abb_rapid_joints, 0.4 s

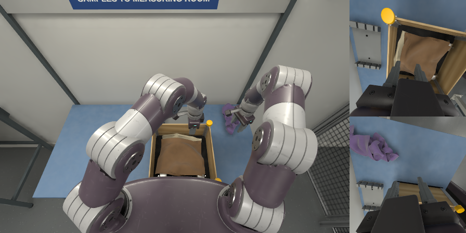R joints 19 38 34 79 0 30 50, 458 -328 213, -1 1 -100, -93 -36 1, 52. L joints -37 45 25 73 0 37 -53, 432 -87 227, -1 1 -100, -100 0 1, 39. Torso joints 891. Base. Head 0 56. Camera 14 -2 955, 56 0 -83, 0 -100 0
T_ROB_R: MoveAbsJ [19.2,37.8,33.8,79.0,0.1,30.0,49.7], vmax, fine, tool0;
T_ROB_R: g_MoveTo 51.7;
T_ROB_L: MoveAbsJ [-36.6,44.9,25.5,73.0,0.0,37.1,-53.5], vmax, fine, tool0;
T_ROB_L: g_MoveTo 39.4;
Set_torso [891.5];
Set_base [0.0,0.0,0.0];
Set_head [0.0,56.0];

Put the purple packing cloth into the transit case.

T_ROB_R: MoveAbsJ [19.4,42.1,32.2,74.9,0.1,31.5,33.3], vmax, fine, tool0;
T_ROB_R: g_MoveTo 57.7;
